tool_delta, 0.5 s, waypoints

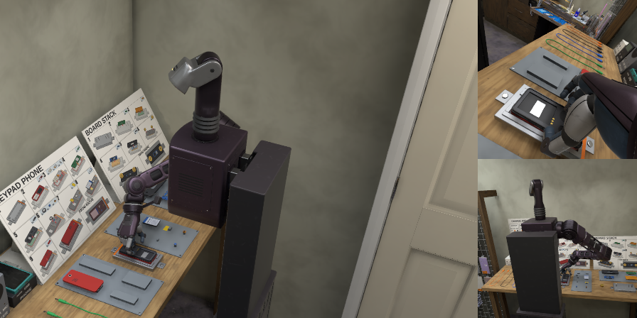R -215 1188 1316, 27 96 -10, -34 -1 -94, 33, tips 13 8 92, 13 71 93, 5 37 62, -8 34 55, -18 33 50. Base. Camera 2077, 5 53 85, 100 -9 0

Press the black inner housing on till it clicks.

R497500506500484500485t501508498i501487498m500500500r500500499l500500500 B500500500
